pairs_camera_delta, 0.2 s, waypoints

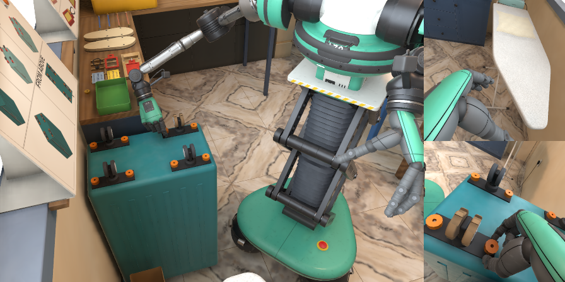R -179 -41 1279, 26 65 71, 26 66 -70, 17, tips 16 25 124, 15 69 125, 7 44 68, -9 40 60, -21 39 54. L 268 73 588, -66 68 32, -51 -71 48, 96, tips 15 12 123, 21 -106 124, 4 -106 125, -13 -107 122, -28 -104 102. Base. Camera 1568, -2 -73 -68

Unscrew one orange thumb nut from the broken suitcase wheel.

R: position x=+1 y=+1 z=-1 rotation rx=+0.1 ry=+23.2 rz=+22.4 grip=+1 thumb thumb_x=+0 thumb_y=-1 thumb_z=+0 index index_x=+0 index_y=+0 index_z=+0 middle middle_x=+0 middle_y=-1 middle_z=+4 ring ring_x=+0 ring_y=+0 ring_z=+4 little little_x=+0 little_y=+0 little_z=+4 | L: position x=+0 y=+0 z=+0 | base forward=+0 left=+0 turn_left=+0.0
